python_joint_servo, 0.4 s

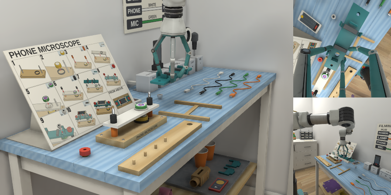R joints 107 52 -117 100 -90 74 49, 531 -245 128, 8 -7 -99, -100 4 -8, 57, tips 0 -43 199, 26 15 198, -27 18 198. Torso joints 341. Base. Camera -41 847 412, 50 -82 -28, -85 -52 -3
arm.servo_j([1.876, 0.903, -2.038, 1.746, -1.566, 1.285, 0.861])
arm.gripper.move(0.057)
arm.move_thumb(0.000, -0.043, 0.199)
arm.move_index(0.026, 0.015, 0.198)
arm.move_middle(-0.027, 0.018, 0.198)
torso.move(0.341)
base.move(0.000, 0.000, 0.000)

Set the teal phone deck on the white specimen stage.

arm.servo_j([1.862, 0.863, -2.013, 1.736, -1.516, 1.236, 0.152])
arm.gripper.move(0.042)
arm.move_thumb(0.000, -0.020, 0.195)
arm.move_index(0.024, 0.002, 0.196)
arm.move_middle(-0.019, -0.002, 0.194)
torso.move(0.339)
